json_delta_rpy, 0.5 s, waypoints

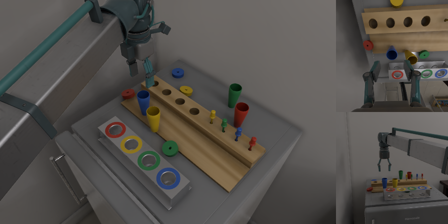R 867 300 166, 0 0 -100, 0 -100 0, 59. Camera 516 -172 652, 47 49 -74, 71 -70 -1

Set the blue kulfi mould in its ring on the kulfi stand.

{"arm": {"position": {"x": -1.8, "y": 0.4, "z": -75.6}, "rotation": {"roll": -0.1, "pitch": -0.2, "yaw": 0.0}}}
